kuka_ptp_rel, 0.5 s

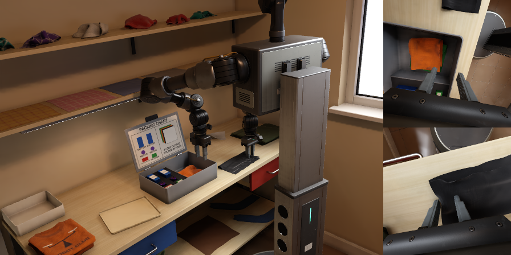R joints 64 14 -124 81 -44 -18 -37, 416 -146 793, -1 3 -100, -24 97 3, 33. L joints 74 33 -119 122 -63 -31 94, 339 231 931, 0 0 -100, -99 -16 0, 46. Torso joints 932. Base. Camera -1105 1080 1746, 81 -45 -36, -51 -86 -7

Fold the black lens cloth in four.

R: PTP_REL {A1 -0.30, A2 0.10, A3 0.48, A4 0.11, A5 0.94, A6 0.52, A7 -0.50}
R: GRIP(12.9)
L: PTP_REL {A1 0.01, A2 -0.05, A3 0.00, A4 -0.01, A5 -0.03, A6 0.02, A7 0.05}
